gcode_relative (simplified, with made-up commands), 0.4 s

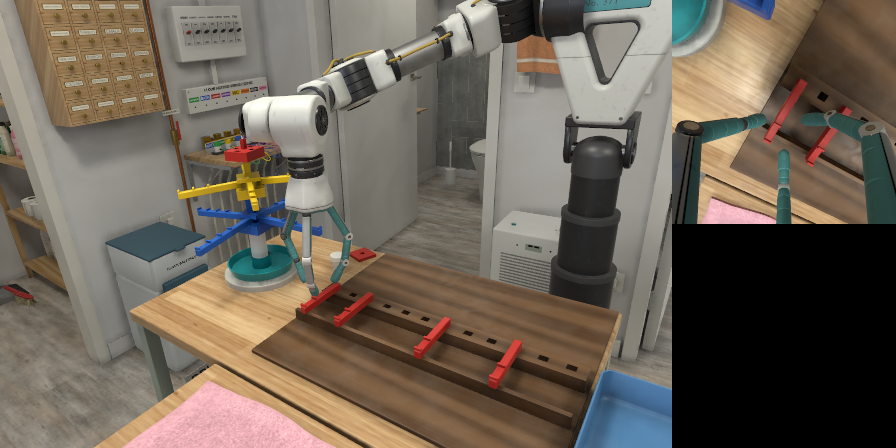R 598 -335 930, 0 0 -100, -1 100 0, 49, tips 0 -31 199, 27 15 199, -27 15 199. Base. Camera 1140 169 1339, -71 -59 -38, -61 79 -7

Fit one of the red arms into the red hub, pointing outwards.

G91 G1 X-0.7 Y0.1 Z-1.6 A0.0 B0.0 C0.0 S50.2
